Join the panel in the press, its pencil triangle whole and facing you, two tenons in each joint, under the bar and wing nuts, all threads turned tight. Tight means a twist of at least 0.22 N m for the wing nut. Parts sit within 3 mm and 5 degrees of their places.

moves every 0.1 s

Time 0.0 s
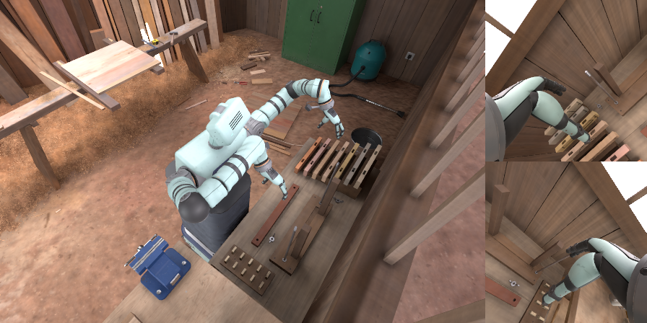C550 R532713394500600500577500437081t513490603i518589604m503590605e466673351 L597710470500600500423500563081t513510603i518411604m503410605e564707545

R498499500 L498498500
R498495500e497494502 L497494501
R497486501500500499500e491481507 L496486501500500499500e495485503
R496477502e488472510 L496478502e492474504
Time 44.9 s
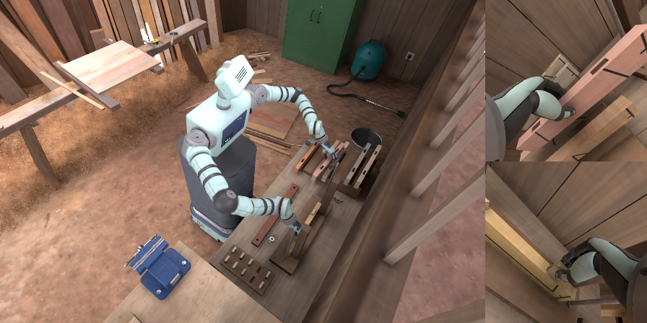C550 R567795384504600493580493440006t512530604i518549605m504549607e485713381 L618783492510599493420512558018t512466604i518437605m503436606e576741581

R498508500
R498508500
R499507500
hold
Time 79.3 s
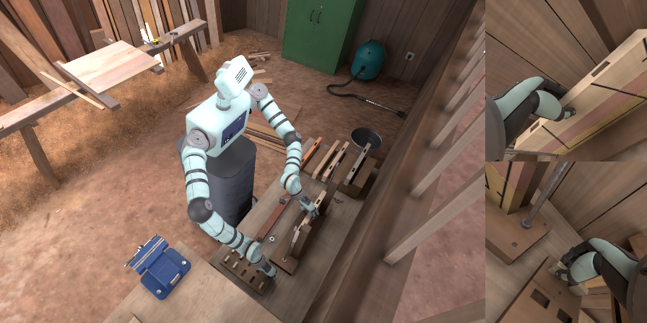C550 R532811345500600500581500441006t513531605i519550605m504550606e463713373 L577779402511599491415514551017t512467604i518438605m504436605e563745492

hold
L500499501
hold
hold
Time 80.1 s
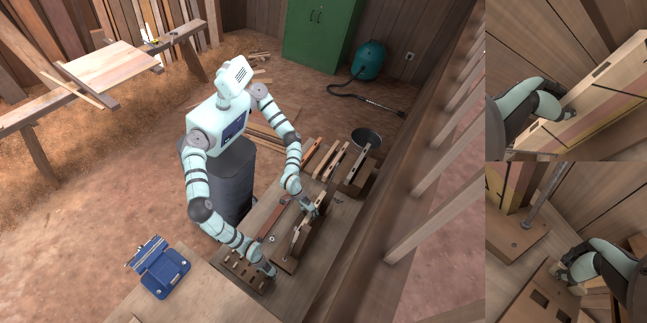C550 R532810345500600500581500441006t513531604i519550605m504550606e463713373 L577779402510599491414513550020t511469605i518438605m504436605e563745492

R499476502 L502498500t500501500i500497500m500497500
R500467503 L502495500t500502500i500497500m500497500
R500466510 L501483502t501507500i500494500m500494500
R500470520e495477502 L500471505t501517499i500492500m500492500e507489500
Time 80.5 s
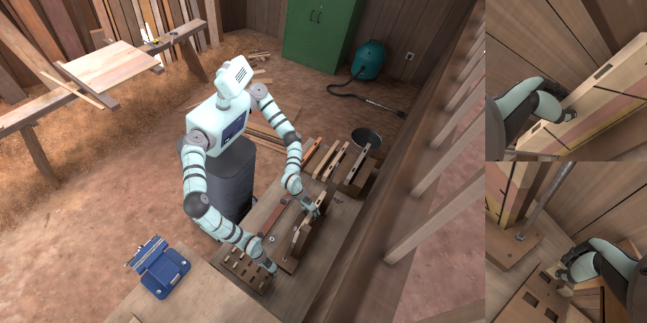C550 R532798347500600500581500441006t513531604i519550605m504550606e460703373 L578776402511599491415513550027t511472605i518434605m504433605e564744492

R500476533e494483501 L501472514500501500500t502518499i500495500m500495500e511493507
R501481544e494489501 L501479525t501512500i500499500m500499500
R505482550e499493501 L502490537500501500500t500504500i500503500m499503500
R509481550e507494502 L504500547i500504500m499504500
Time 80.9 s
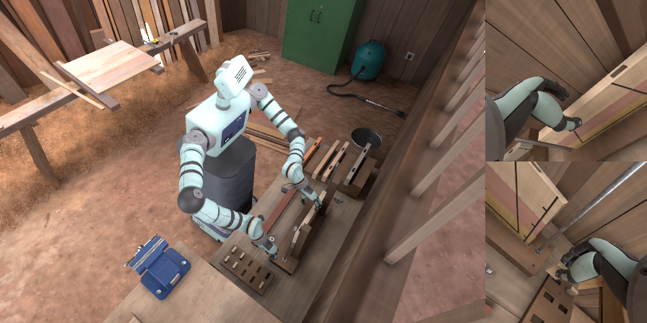C550 R533789364500600500581499441006t513531604i519550605m504550606e457697373 L578768411511599491415514551046t513488604i518430605m504429605e569745499

R519481546e521491505 L506505553501501500500t500499500i500505500m500505500
R528480541e532490508 L507507555i500503500m500504500
R533480539e535491510 L510510554501501501500m500503500
R534480539e536493512 L512512553
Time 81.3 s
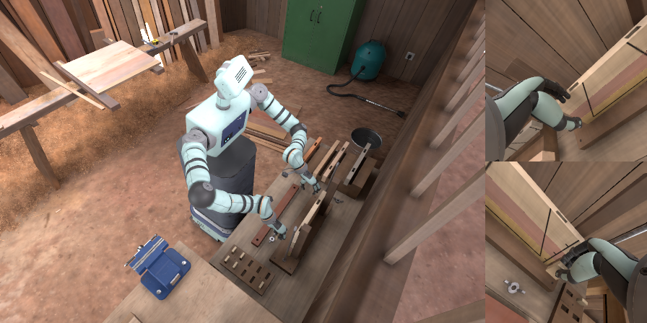C550 R544781382500600500581500441006t513531604i519550605m504550606e468693376 L582771434510599491416514553041t512487604i518434605m503433605e576754520

R534478537500499500500e537489516 L513512553
R533477536e537488519 L514513553501501500500
R533475536e533488520 L515514553
R533474535e532487521 L516514552
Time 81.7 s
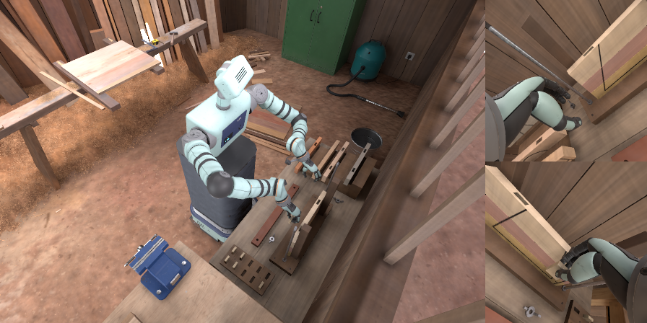C550 R559772398500600500581500442006t513531604i519550605m504550606e483687384 L588777457510599491417513554041t512487604i518434605m503434605e579756544

R534474534 L516513551501501500500
R533475534500500499500 L515513551
R534478532 L514513551501501500500
R536482527 L514513551
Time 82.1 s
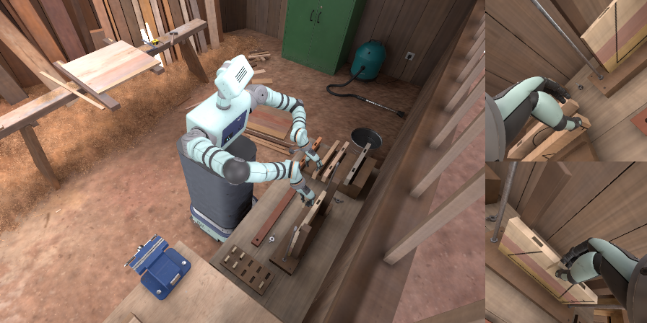C550 R575762413500600500581500442006t513531604i519550605m504550606e497683395 L596783480510599492418513555041t512487604i518434605m503434605e577751571

R537489519 L513512551501501501500
R535497510 L510512551
R525504504 L503511552501501500500
R514506501 L496510552
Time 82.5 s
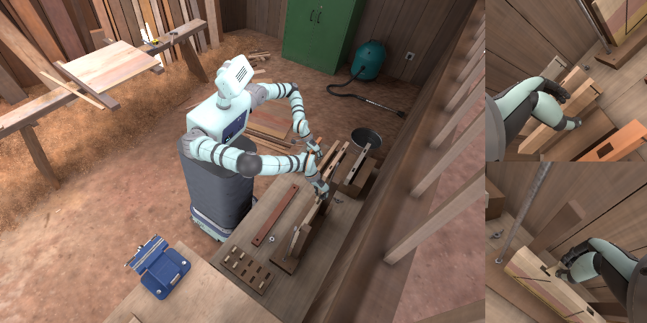C550 R590760419500600500581500442006t513531604i519550605m504550606e507687404 L600789503509599492419512557041t512487604i518434605m503434605e569738593

R505504500 L492510549e480460533
R500501499 L492510544501501500500
L498512535
R499499499 L504514526
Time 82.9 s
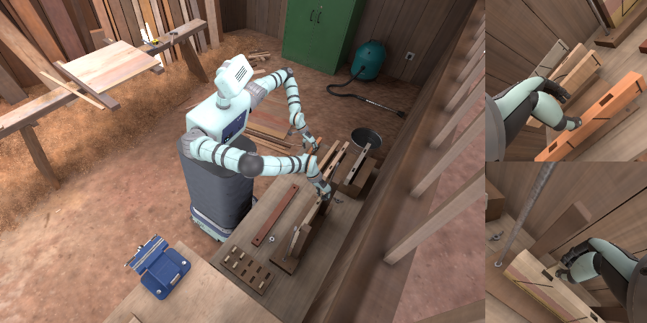C550 R592762419500600500581500442006t513531604i519550605m504550606e508689405 L598794522510599493420512558041t512487604i518434605m503434605e561722605

L508515519
L509514513
L505508507
L501502502
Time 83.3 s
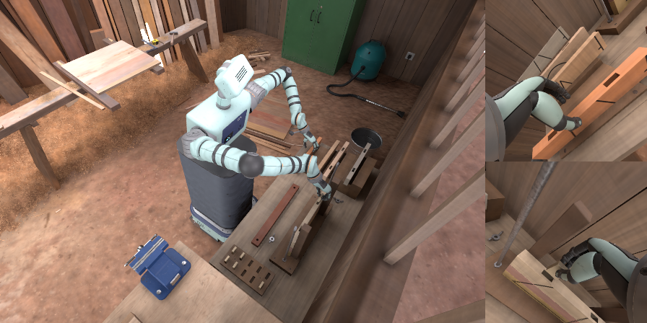C550 R592762419500600500581500442006t513531604i519550605m504550606e508689405 L602801528509599493419511558041t512487604i518434605m503434605e559723606

hold
L499498500
hold
hold
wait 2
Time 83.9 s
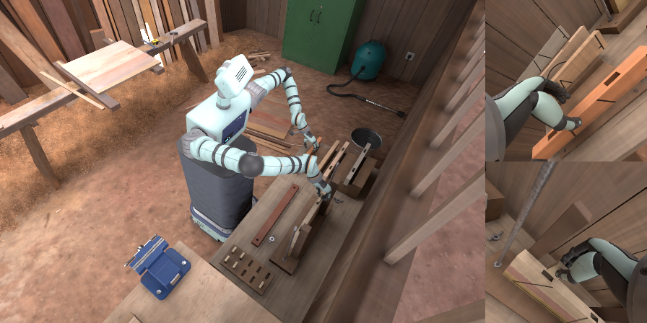C550 R592762419500600500581500442006t513531604i519550605m504550606e508689405 L602801528509599493419511558041t512487604i518434605m503434605e559723606

R498499499 L498498499
R497499498 L498498498
hold
hold
hold
